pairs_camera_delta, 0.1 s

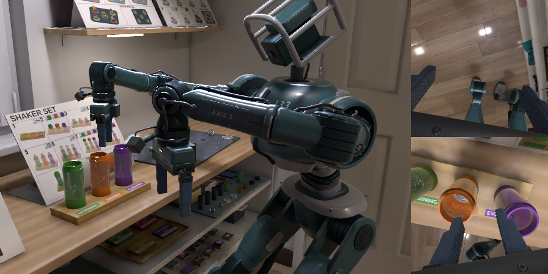R -308 10 1269, -2 96 27, 12 -27 96, 42. L -67 126 846, -1 96 28, -45 -26 85, 110. Base. Camera 558, 1 -96 -28

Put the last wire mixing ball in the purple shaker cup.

R: position x=+26 y=-14 z=+49 rotation rx=+0.0 ry=+0.0 rz=-0.2 | L: position x=+0 y=+0 z=+0 rotation rx=-0.1 ry=+0.0 rz=+0.0 | base forward=+0 left=+0 turn_left=+0.0
